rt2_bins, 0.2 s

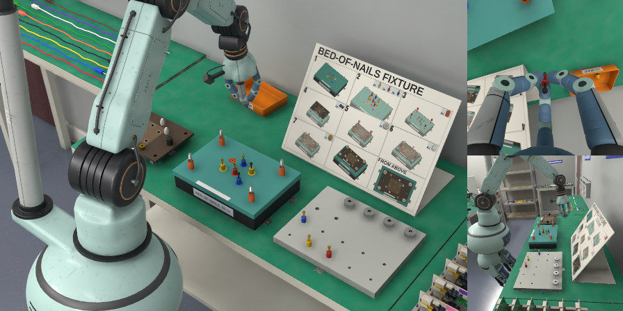R 516 98 954, 13 -4 -99, 76 64 8, 7, tips 0 -11 146, 9 6 146, -11 6 146. Base. Camera -673 -949 2081, 56 52 -64, 65 -76 -5

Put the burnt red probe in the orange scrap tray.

0 171 147 127 123 115 141 255 128 128 128 129 128 129 128 128 128 128 128 128
